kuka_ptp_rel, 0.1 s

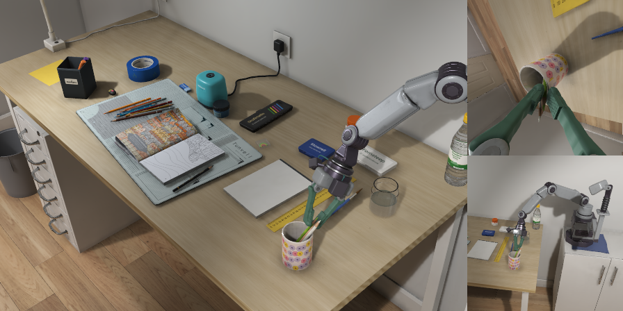R joints -30 64 74 58 35 15, 443 383 113, 2 58 -82, -52 -69 -50, 6. Camera -205 1122 1051, 62 -50 -60, -65 -76 -5

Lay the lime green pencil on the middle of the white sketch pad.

PTP_REL {A1 0.23, A2 -2.47, A3 2.01, A4 -0.60, A5 0.38, A6 0.53}
GRIP(0.3)
